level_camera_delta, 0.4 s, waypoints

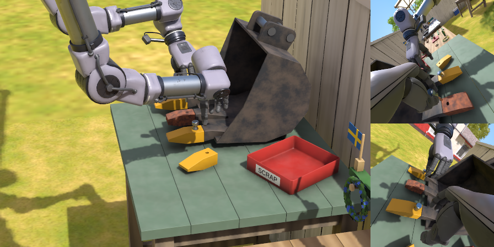R 57 762 1557, 0 100 0, 15 0 99, 60, tips 15 10 125, 24 84 125, 5 85 125, -14 84 122, -36 85 110. L -2 746 1710, 11 99 -5, -44 10 89, 7, tips 15 -36 124, 21 -58 125, 5 -58 126, -11 -52 122, -29 -54 110. Base. Camera 879, 0 45 89, 100 0 0

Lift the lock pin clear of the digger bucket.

R500500500500499500501t500500500i500500500m500500500r500500500l501500500 L500482500500500501493t502484495i499510497m500507498r500500500l500501500 B500500500
